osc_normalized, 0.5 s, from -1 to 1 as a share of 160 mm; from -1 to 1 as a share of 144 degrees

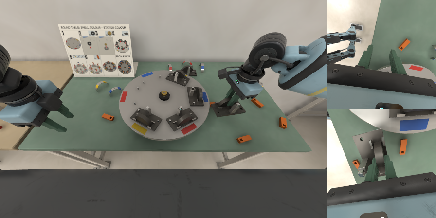R 480 -278 959, 0 -1 -100, 99 16 0, 16. L 353 313 1008, 1 1 -100, 100 4 1, 40. Base. Head 0 54. Camera 183 0 1312, 59 0 -81, 0 -100 0

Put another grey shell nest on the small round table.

[-0.135, 0.638, 0.267, -0.001, 0.002, 0.160, 1.00, 0.000, 0.000, 0.000, 0.000, 0.000, 0.000, 0.27, 0.000, 0.000, 0.000, 0.000, 0.000]
